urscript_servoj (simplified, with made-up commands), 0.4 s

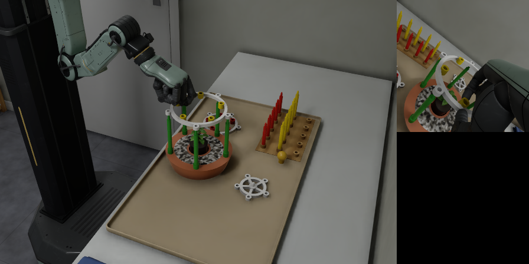R joints 12 -7 139 10 -90 -13, 484 -31 201, 11 -1 -99, 99 7 11, 9, tips 22 36 128, 24 74 131, 8 53 78, -13 51 69. Torso joints 691. Base. Camera 1055 -924 907, -39 70 -60, 87 49 0
servoj([0.2167, -0.1271, 2.4322, 0.1815, -1.5707, -0.2219])
rq_move(235)
set_thumb([0.022, 0.036, 0.128])
set_index([0.024, 0.074, 0.131])
set_middle([0.008, 0.053, 0.078])
set_ring([-0.013, 0.051, 0.069])
set_torso([0.691])
set_base([0.000, 0.000, 0.0000])

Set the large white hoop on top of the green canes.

servoj([0.2070, -0.1362, 2.4017, 0.1677, -1.5477, -0.2192])
rq_move(243)
set_thumb([0.022, 0.038, 0.127])
set_index([0.025, 0.069, 0.129])
set_ring([-0.014, 0.051, 0.069])
